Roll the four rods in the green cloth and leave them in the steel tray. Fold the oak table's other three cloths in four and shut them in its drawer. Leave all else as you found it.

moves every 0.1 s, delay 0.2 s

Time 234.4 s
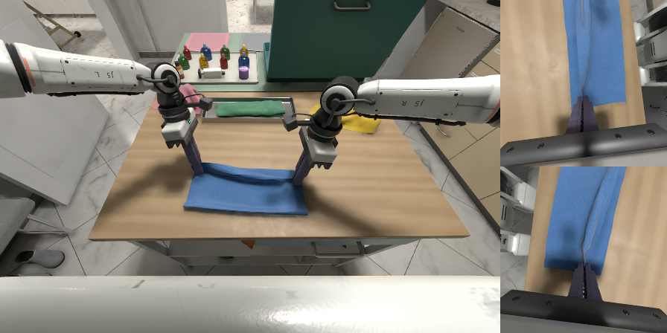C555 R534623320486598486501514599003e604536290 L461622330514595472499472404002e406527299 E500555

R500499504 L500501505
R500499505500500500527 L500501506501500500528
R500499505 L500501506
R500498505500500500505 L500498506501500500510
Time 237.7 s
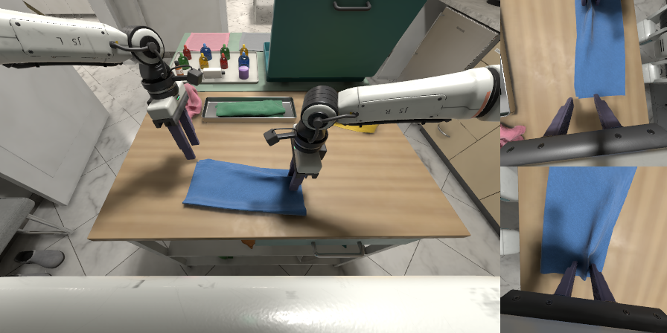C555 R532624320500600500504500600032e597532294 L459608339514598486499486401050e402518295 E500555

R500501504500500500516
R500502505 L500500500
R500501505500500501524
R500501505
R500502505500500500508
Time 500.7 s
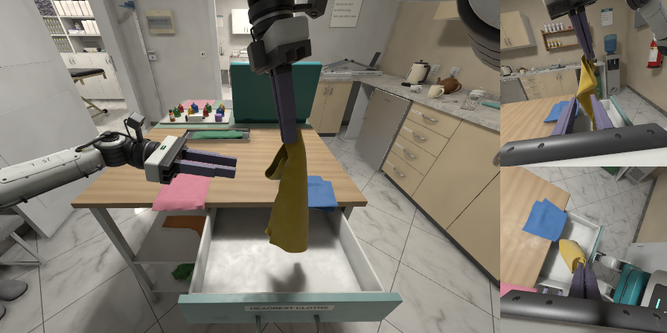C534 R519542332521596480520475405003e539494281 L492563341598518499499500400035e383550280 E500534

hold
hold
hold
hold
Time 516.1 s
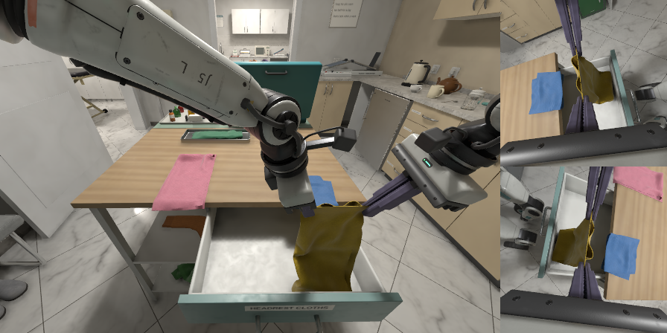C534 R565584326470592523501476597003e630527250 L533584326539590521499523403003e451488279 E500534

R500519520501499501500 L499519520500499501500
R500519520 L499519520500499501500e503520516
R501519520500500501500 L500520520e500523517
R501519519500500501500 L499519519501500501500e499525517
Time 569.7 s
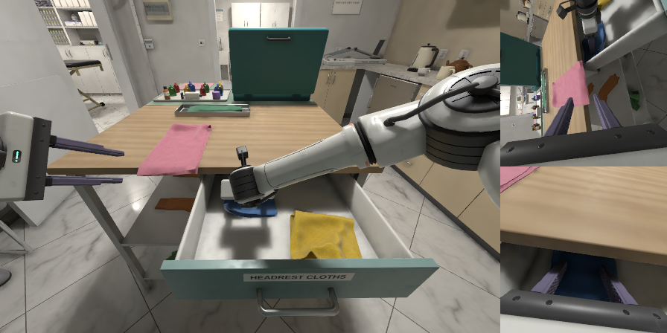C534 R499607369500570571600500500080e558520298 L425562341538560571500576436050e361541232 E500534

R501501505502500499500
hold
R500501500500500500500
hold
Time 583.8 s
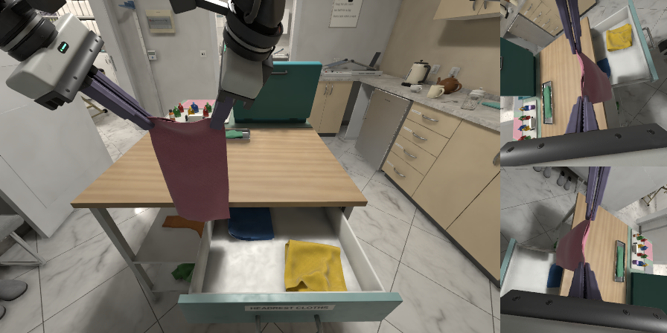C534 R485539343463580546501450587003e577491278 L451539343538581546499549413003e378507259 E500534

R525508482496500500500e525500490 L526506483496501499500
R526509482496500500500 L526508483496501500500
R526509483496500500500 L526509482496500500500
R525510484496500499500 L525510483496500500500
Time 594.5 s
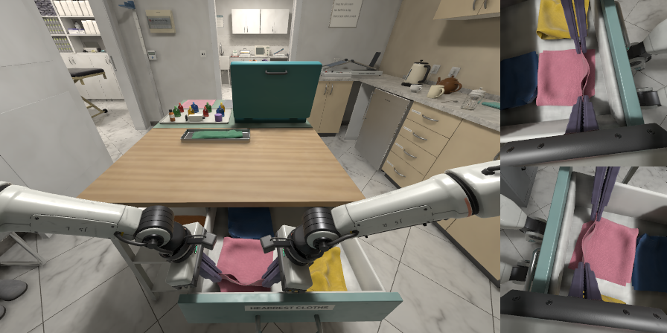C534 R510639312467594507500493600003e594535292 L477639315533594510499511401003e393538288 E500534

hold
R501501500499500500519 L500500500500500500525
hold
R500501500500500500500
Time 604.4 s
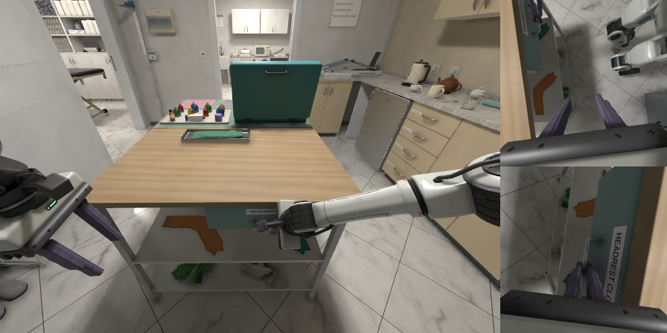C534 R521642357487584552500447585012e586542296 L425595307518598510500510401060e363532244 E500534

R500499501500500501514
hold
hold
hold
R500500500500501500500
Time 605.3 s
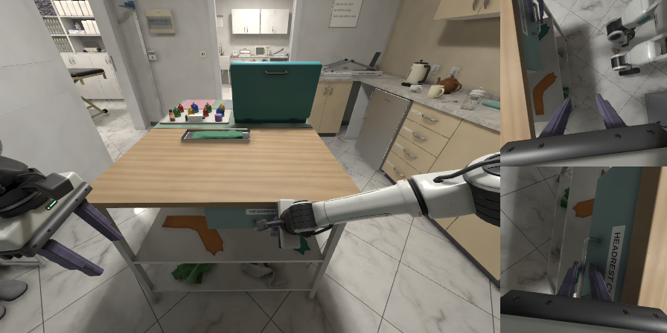C534 R521641357487584552501447585026e587542296 L425595307518598510500510401060e363532244 E500534

R502486490
R503484489e508487496
R503483489e507486496
R505483487499500500511e510484494
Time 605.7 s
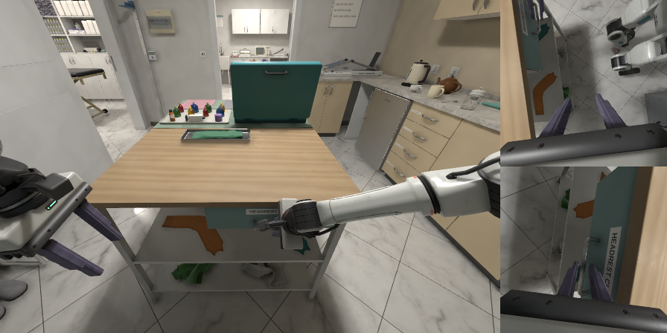C534 R522636354487584553501447585026e590537294 L425595307518598510500510401060e363532244 E500534

R508482485
R513480483498500499518
R518478482496500499500
R522477480494501499508e525485482
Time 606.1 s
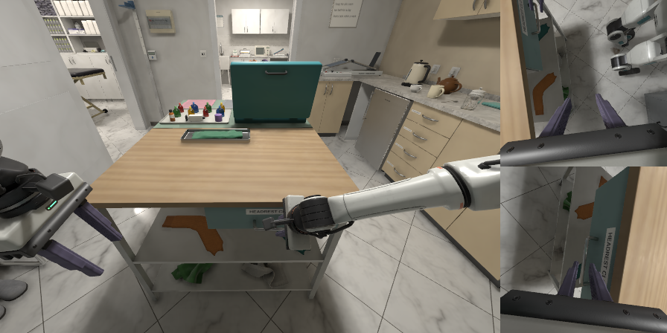C534 R525628347487584552501448585040e596530291 L425595307518598510500510400060e363532244 E500534

R525477479493501499500e530490478
R528476478493500499507
R530476477492500498500
R530477478492501498507
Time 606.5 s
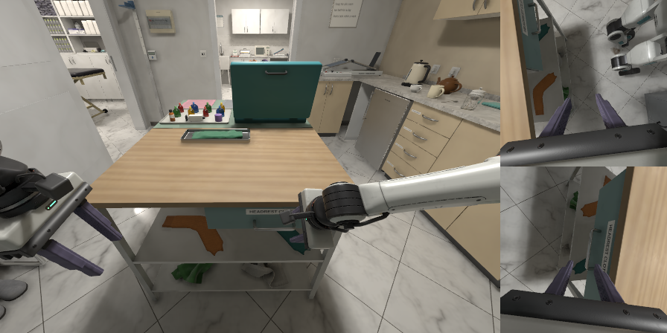C534 R535617338488589544501455589059e608525281 L425595307518598510500510401060e363532244 E500534

R530478479492501498500
R528479480492500498507
R525481482493500499500
R522483484494501499507
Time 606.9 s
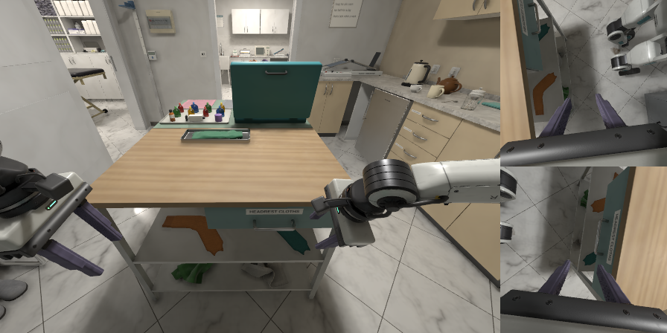C534 R548607328490593534501466594073e618521268 L425595307518598510500510401060e363532244 E500534

R519486487495501498500
R512491491
R505497496498500500500
R502499500499500500500
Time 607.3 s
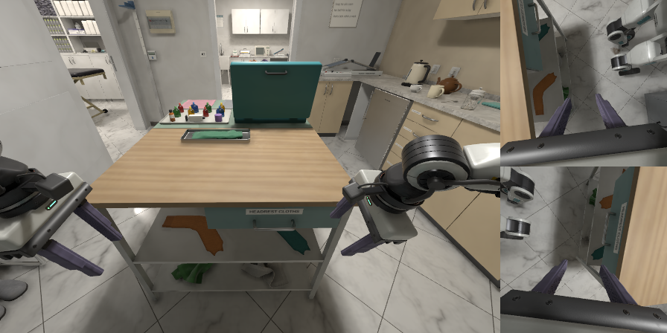C534 R557600322491596527501473596080e623521260 L425595307518598510500510401060e363532244 E500534

R500500501
hold
hold
hold
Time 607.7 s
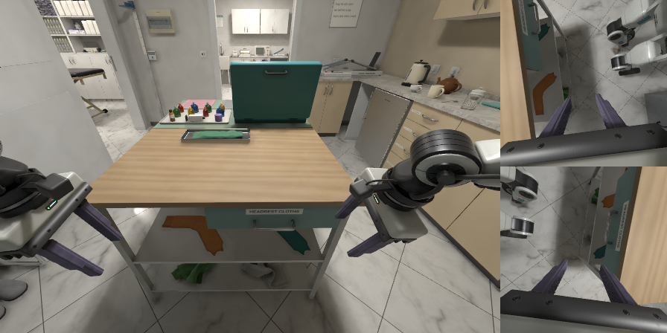C534 R558599321491596526501474597080e623521260 L425595307518598510500510401060e363532244 E500534

hold
hold
hold
hold
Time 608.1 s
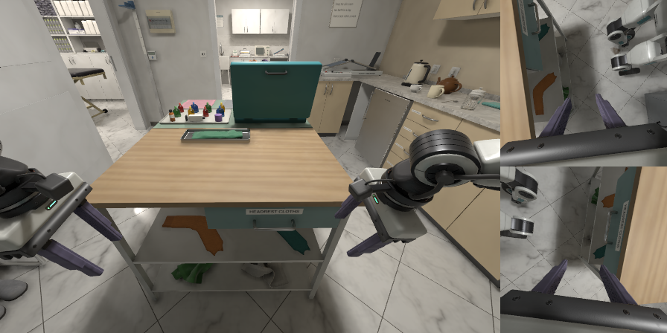C534 R558600321492596526501474597080e623521260 L425595307518598510500510401060e363532245 E500534

hold
hold
hold
hold
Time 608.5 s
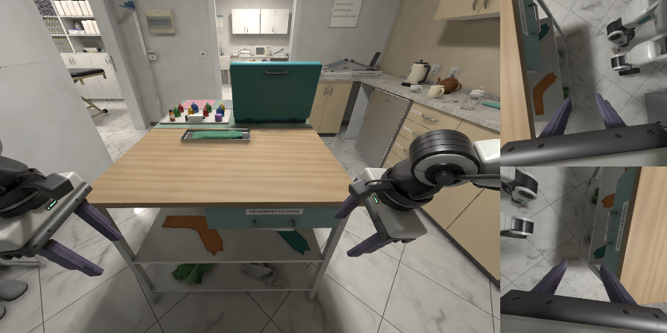C534 R558600321492596526501474597080e623521260 L425595307518598510500510401060e363532245 E500534

done
